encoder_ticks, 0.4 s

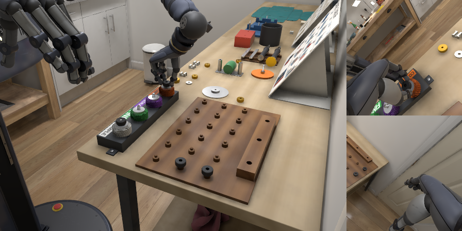R joints 97 70 -60 127 -97 97 -126, 440 -277 331, 0 0 -100, 100 0 0, 96, tips 15 -12 123, 21 106 124, 4 106 125, -13 107 122, -28 104 102. L joints 95 39 -112 92 112 -103 -150, 443 249 77, 0 0 -100, 93 -36 0, 19, tips 16 -30 124, 24 -64 125, 6 -65 125, -10 -43 56, -22 -42 51. Torso joints 714. Base. Camera 703 -587 472, -24 83 -51, 96 27 -1
3152,2844,1361,3490,942,3149,611,96,15,-12,123,21,106,124,4,106,125,-13,107,122,-28,104,102,3130,2488,775,3096,3324,871,340,19,16,-30,124,24,-64,125,6,-65,125,-10,-43,56,-22,-42,51,714,0,0,2048

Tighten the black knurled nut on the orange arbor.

3154,2842,1362,3488,944,3152,611,96,15,-12,123,21,106,124,4,106,125,-13,107,122,-28,104,102,3113,2588,802,3063,3478,1010,680,27,16,-26,124,24,-68,125,6,-69,125,-10,-43,56,-21,-42,51,712,0,0,2048
